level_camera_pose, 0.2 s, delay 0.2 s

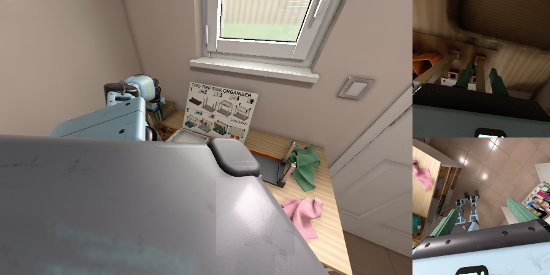R 346 125 -274, 0 100 1, 31 1 -95, 110. L -293 490 732, 1 100 0, 43 0 90, 40. Base. Head 72 42. Camera 583, 0 67 75, 100 0 0
R586531181500600501531501405110 L427622433501600500543500590040 B500500500 E500500

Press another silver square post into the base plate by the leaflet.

L427622433501600500544500590001
